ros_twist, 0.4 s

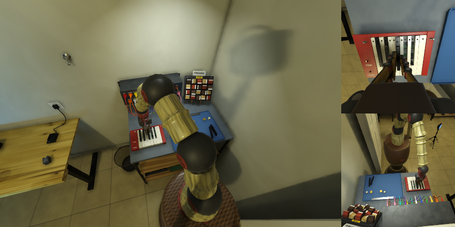R 604 -3 86, -1 0 -100, -32 -95 1, 10. Base. Camera 45 150 963, 54 -36 -76, -55 -84 0

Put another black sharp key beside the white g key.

twist: {linear: {x: -0.003, y: -0.001, z: -0.002}, angular: {x: 0.00, y: 0.00, z: 0.00}}
gripper: {position: 0.008}
cmd_vel: {linear: {x: 0.000, y: 0.000}, angular: {z: 0.000}}
